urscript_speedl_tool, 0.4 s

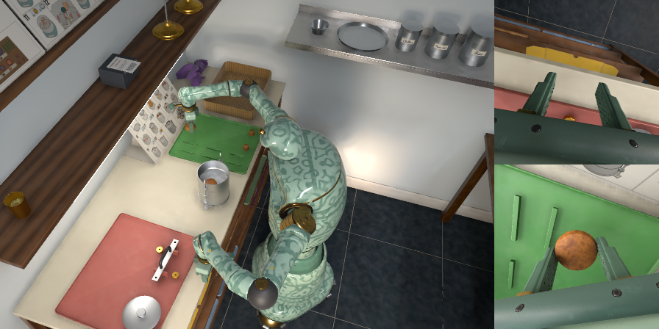R -235 1472 1536, -1 100 0, -24 -1 97, 52. L -96 1465 728, 0 100 -1, -27 -1 -96, 54. Base. Camera 1556, 3 75 66, 100 -4 0

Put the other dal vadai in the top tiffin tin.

speedl(in_tool([0.006, -0.222, -0.087, 0.00, 0.01, -0.57]), a=5) # right
rq_move(138) # right
speedl(in_tool([0.000, 0.000, 0.000, 0.00, 0.00, 0.00]), a=5) # left
rq_move(130) # left
set_base([0.000, 0.000, 0.000])
